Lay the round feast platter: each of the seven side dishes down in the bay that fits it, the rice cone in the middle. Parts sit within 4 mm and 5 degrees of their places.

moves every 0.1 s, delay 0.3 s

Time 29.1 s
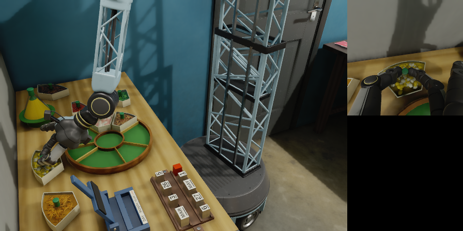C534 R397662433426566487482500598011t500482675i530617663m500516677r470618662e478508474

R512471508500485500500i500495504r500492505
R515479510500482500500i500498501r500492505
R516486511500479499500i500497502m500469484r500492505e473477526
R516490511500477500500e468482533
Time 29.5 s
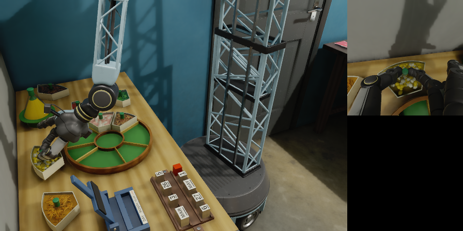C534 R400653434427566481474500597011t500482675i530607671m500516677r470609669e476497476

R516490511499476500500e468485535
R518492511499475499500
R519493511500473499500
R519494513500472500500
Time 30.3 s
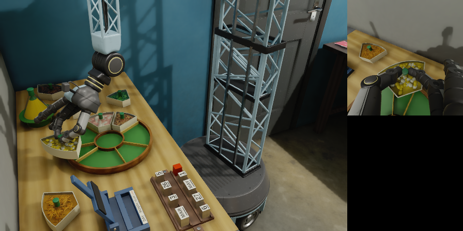C534 R414645441453566441421499561011t500482675i530603673m500516677r470600675e455485500

R518497513500472500500e490499517
R518496514499471500500e501500498
R520496512500470499500e505501491
R521496512500470499500e502503496
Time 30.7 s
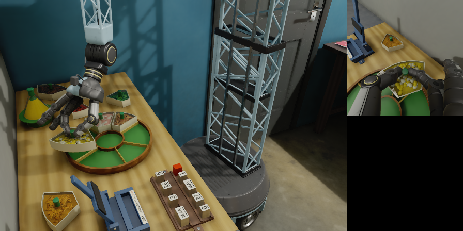C534 R422644445479566428404499528011t500482675i530603673m500516677r470600675e449484511

R519496513500470499500
R518496515500470500500
R519496513500469500500
R520497512500469500500
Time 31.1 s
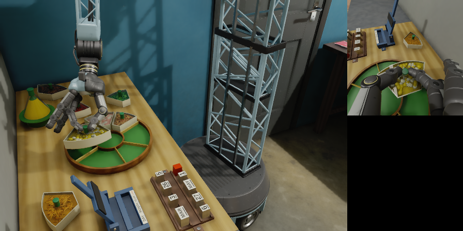C534 R431642450509566425401499487011t500482675i530603673m500516677r470600675e450484508

R520498512500469500500
R519498513501470500500
R519499513501470500500
R520500512500470499500
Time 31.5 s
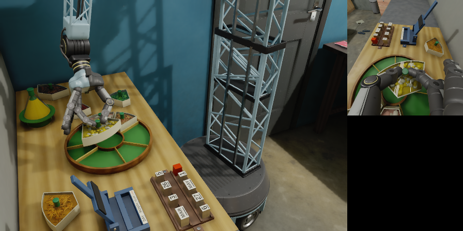C534 R440641456539566435415499448011t500482675i530603673m500516677r470600675e453487503

R520503512500469499500
R519503511500469500500
R520505510500470500500
R521505510500471500500
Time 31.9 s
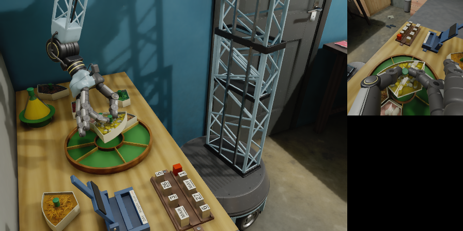C534 R448641461562566456442500418011t500482675i530603673m500516677r470600675e458492496

R522506511500474500500
R522507512500477500500e516509481
R522508511500483500500e512506486
R520507510500489500500
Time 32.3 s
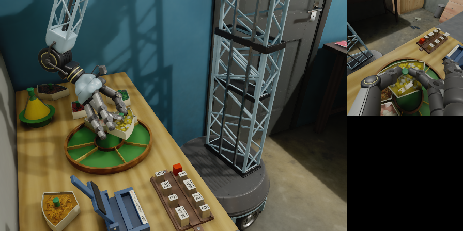C534 R457643466574566484480499402011t500482675i530603673m500516677r470600675e465498486

R514505508
R508502505500498500500
hold
hold
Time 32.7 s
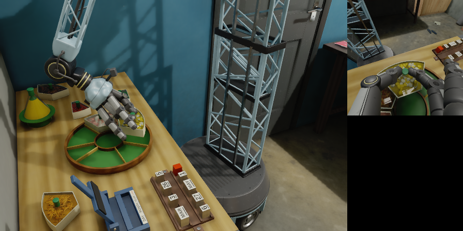C534 R465646471575566500501499400011t500482675i530603673m500516677r470600675e469499482

hold
R500505501499501500500
R501510501498501500500
R501515502
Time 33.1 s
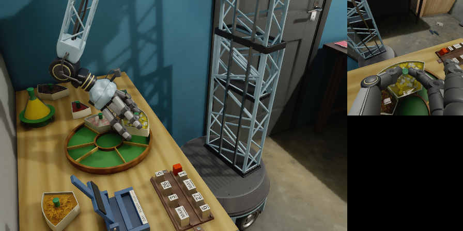C534 R467647472575566501501499400011t500482675i530603673m500516677r470600675e469499482

R500516500
R500516501
R500514500499500500500
R499511501
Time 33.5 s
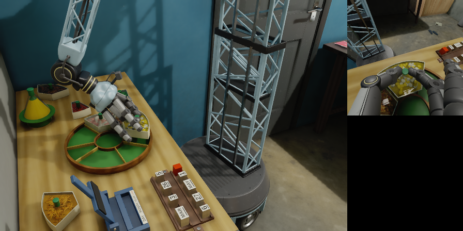C534 R467651472575566499501498400011t500482675i530603673m500516677r470600675e468504483

R500508500
R500504500
hold
hold
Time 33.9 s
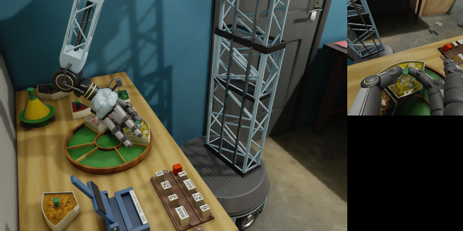C534 R467657472576565498501497400011t500482675i530603673m500516677r470600675e468510484

R500501500t500510496m500483493
R500502500t500499500m500499500
Rm500501500
R500500501
R500494501t500499500
R500485501500501500500m500500499e498485500
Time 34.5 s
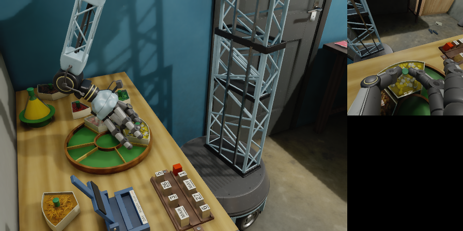C534 R467658472575566498501497400013t500481675i530603673m500517678r470600675e468510484

R495473504500504500500t500495500i500501499m500504499r500502499e493472505
R489467508500508500500t500490501i500511493m500509500r500513492
R481468514500515500500t500488501i500516489m500511501r500518488
R477474518501522500500t500491501i500516488r500517488
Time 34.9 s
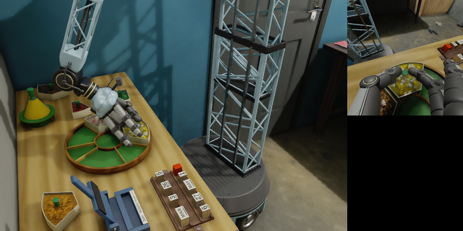C534 R466653473575566497498497400016t500479675i530603673m500518677r470600675e467504484

R473481522501527499500i500510492m500505500r500511491
R471487523500529499500i500508493r500508493
R470492524500529499500i500505496r500506495e471486543
R470496523500529500500i500504496e473488543
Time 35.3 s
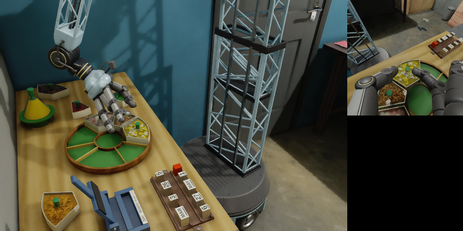C534 R458642479571566477471498404037t500469676i530618663m500529678r470618662e459492494

R471499523500529500500i500503497r500502498e475492543
R471501523500529500500e477494543
R471503523500529500500e480496541
R471504523500529500500
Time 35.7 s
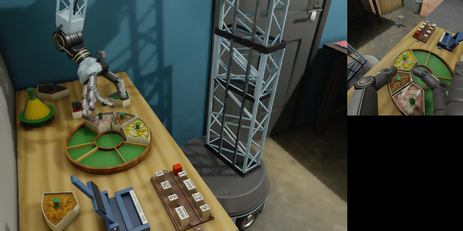C534 R445640487557566451436498424039t500468676i530623658m500530678r470624657e449487511

R472506523500529500500
R472506522500529500500
R472506522500529500500
R473507522500529500500
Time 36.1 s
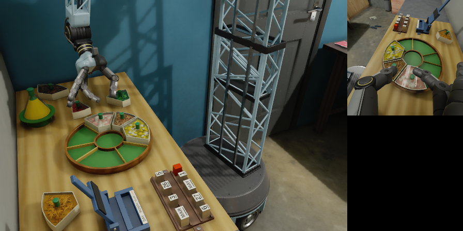C534 R433641496533566432411499455039t500468676i530625657m500530678r470624657e441485527

R473508521500529500500
R473508520500529500500
R473508520500529500500
R473509519500528500500
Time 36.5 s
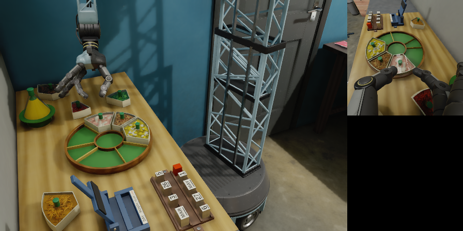C534 R421644505504566425400500494039t500468676i530625657m500530678r470624657e437485540

R475512519500524500500
R476514517500520501500
R479515514500514501500
R484514510500508501500
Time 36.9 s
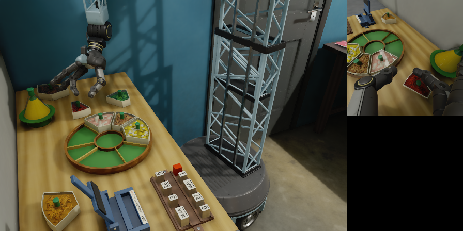C534 R410648513477566428405501531039t500468676i530625657m500530678r470624657e435487550

R490510506
R496506503
hold
hold
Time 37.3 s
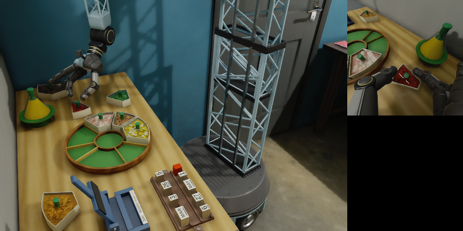C534 R403653518467565432410500544039t500468676i530625657m500530678r470624657e434493555

hold
hold
R500504499t500502500m500499500
R500508499t500505500m500496500
R500511499
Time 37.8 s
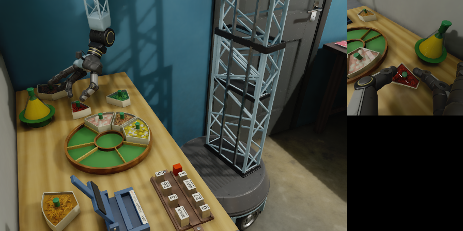C534 R403654519467565432410500544039t500468676i530625657m500530678r470624657e434493555

R500511500t500505500m500496500
R500512500t500505500m500496500
R500510500t500505500m500496500
R500507500t500505500m500496500
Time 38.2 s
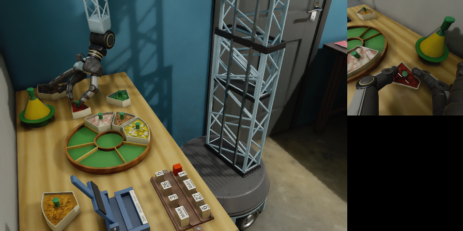C534 R402658518467565432410500544031t500472676i530625657m500526678r470624657e434497555

R500505500t500505500m500496500
Rt500505500m500496500
Rt500505500m500496500
Rt500505500m500496500
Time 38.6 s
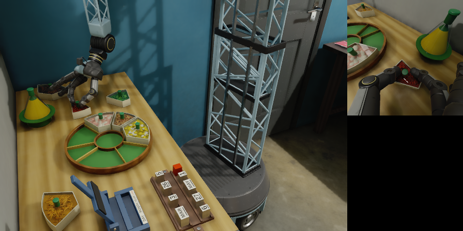C534 R402661518467565432410500544021t500478676i530625657m500522678r470624657e434501555

Rt500499500m500496500
Rt500504498i500499501m500495498r500500501
Rt500512495i500494505m500483493r500496504
Rt500520491i500493506m500473487r500493506
Rt500521490i500492506m500470485r500493506
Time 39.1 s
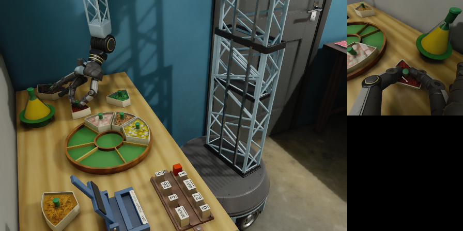C534 R402661518467565432410500544015t500481676i530625657m500518678r470625657e433501555

Rt500521491i500492506m500470485r500492506
R500495500t500520491i500492506r500492506
R500488499i500492505r500492506
R499480494500502500500i500492505r500492505e500479491
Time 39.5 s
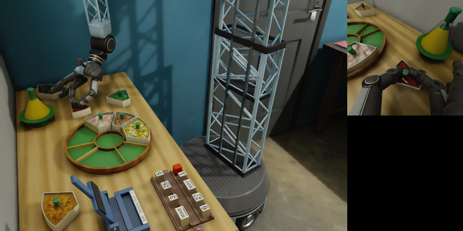C534 R402661518467565432410500544010t500483675i530616664m500517677r470617663e434501555

R498474486500506499500i500492505r500492505
R495471476500512500500i500492505r500492505
R495475469500519500500i500492505r500492505
R495479464500523500500i500492504r500493504
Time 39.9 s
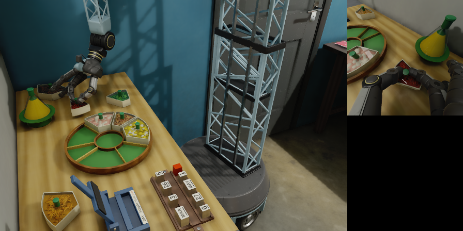C534 R402654516465565433412500547010t500484675i530607670m500517677r470607670e434494552

R497483463500524500500e512483459
R498486463500524501500
R499488463500524501500i500497501m500469485
R500489462500523501500
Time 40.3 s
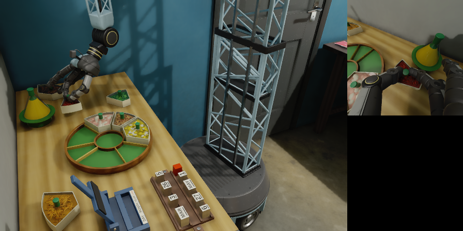C534 R399646503448566446428501570010t500484675i530597675m500517677r470599675e437484541

R503492463500523500500
R507495463500523500500e524499447
R510497462500524500500
R514499463501524501500
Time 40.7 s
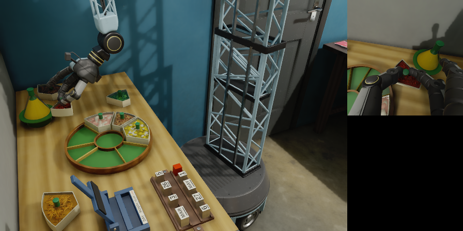C534 R399642489433565465454501589010t500484675i530595676m500517677r470599675e443481523

R517501465501523501500e519510465
R520503465500524501500e510518480
R522504465500526500500e505526487
R525505464500527500500e511529479
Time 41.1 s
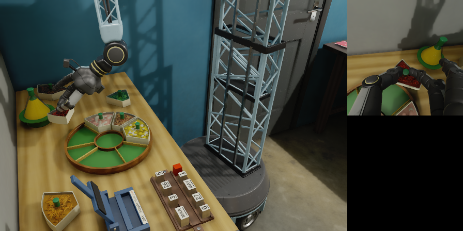C534 R404641475425565488484500599010t500484675i530594676m500517677r470599675e453482504

R527506464500527500500
R527509466500525500500e524531465
R524512469501522500500e526529466
R519514473500516500500e523529473
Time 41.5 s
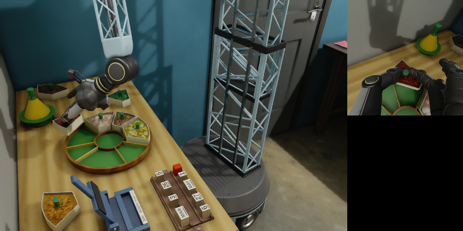C534 R413644461426565515521501598010t500484675i530594676m500517677r470599675e457492497

R515515478500509500500e515529483
R509512485500504501500e509520492
R504508493e505512496
R500502496e502502499
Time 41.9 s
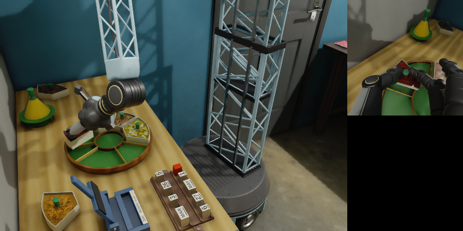C534 R422649450432565533543500590010t500484675i530594676m500517677r470599675e465504486

Re501500499
hold
hold
hold
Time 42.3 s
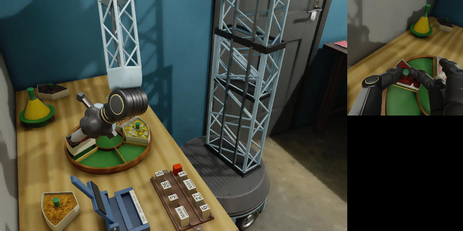C534 R423651448432565534544500590010t500484675i530594676m500517677r470599675e467508485

R500504500
R499508500500499500500
R499512499
R499511499
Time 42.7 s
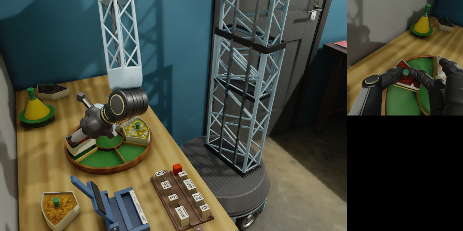C534 R423652448431565534544500590010t500484675i530594676m500517677r470599675e467508485

R500510500
R500508501
R500505500
hold
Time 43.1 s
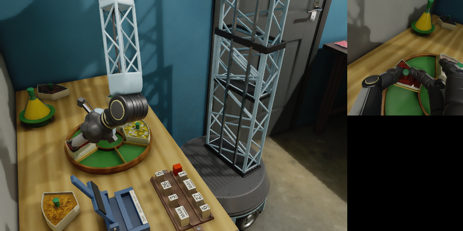C534 R422656448431565533543500590010t500484675i530594676m500517677r470599675e468512484

hold
hold
R500501501t500510496m500484493
Rt500501500m500499500
Rt500499500m500501500
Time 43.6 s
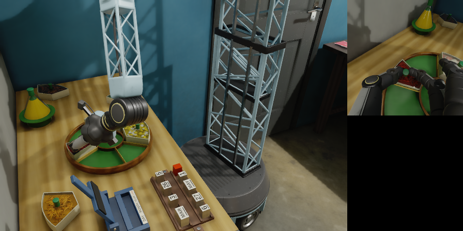C534 R422658448431565533543500590012t500483675i530594676m500518677r470599675e468513484

R500500500
R500494500t500499500
R500485501m500500499
R501477506t500495500i500502499m500504500r500502499
R503475514t500490500i500515492m500509500r500513492
R505477527500502499500t500487500i500517491m500511501r500516490
R507480540500505499500i500517490m500507501r500516490
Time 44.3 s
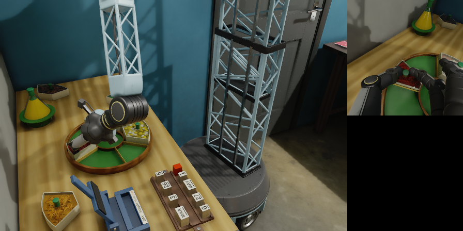C534 R422654448431565533543500590015t500481675i530594676m500519677r470599675e467508485

R510486552500510499500i500515490r500515489
R513491560500514499500i500513490r500511491
R514498564500516499500i500510492m500501500
R515504566500517499500i500506495r500504496
